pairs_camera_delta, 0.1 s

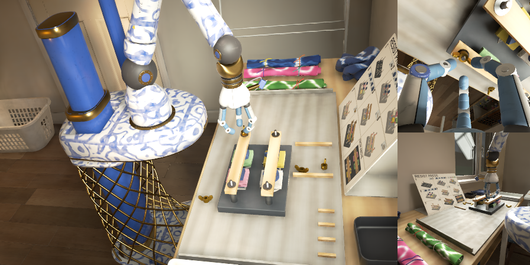R 120 -16 1194, 18 80 57, -13 60 -79, 30, tips 0 -22 146, 22 10 147, -19 11 147. Base. Camera 830, -18 -79 -58

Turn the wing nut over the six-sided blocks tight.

position x=-16 y=+1 z=-21 rotation rx=-3.3 ry=-15.5 rz=-11.1 grip=+4 thumb thumb_x=+0 thumb_y=-3 thumb_z=+0 index index_x=+0 index_y=+3 index_z=+0 middle middle_x=-2 middle_y=+1 middle_z=+0 | base forward=+0 left=+0 turn_left=+0.0
